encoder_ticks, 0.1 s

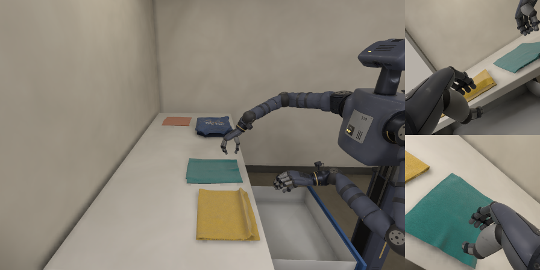R joints 77 55 -90 94 60 -51 49, 613 -271 907, -5 9 -100, 100 3 -4, 40, tips 15 19 124, 21 74 125, 4 74 125, -12 74 122, -27 77 109. L joints 19 33 -75 128 -44 -75 82, 421 35 879, 59 -16 -79, -80 5 -60, 40, tips 15 -20 124, 21 -74 125, 4 -75 125, -13 -75 121, -27 -77 109. Torso joints 709. Base. Camera 777 900 1487, 0 -93 -38, -100 0 0
2923,2675,1022,3114,2728,1470,2604,40,15,19,124,21,74,125,4,74,125,-12,74,122,-27,77,109,2262,2425,1189,3502,1544,1195,2980,40,15,-20,124,21,-74,125,4,-75,125,-13,-75,121,-27,-77,109,709,0,0,2048

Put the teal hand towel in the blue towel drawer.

2916,2694,1023,3102,2742,1499,2574,40,15,19,124,21,74,125,4,74,125,-12,74,122,-27,77,109,2353,2356,1244,3460,1753,1176,2890,40,15,-19,124,21,-74,125,4,-75,125,-13,-74,121,-27,-77,109,709,0,0,2048
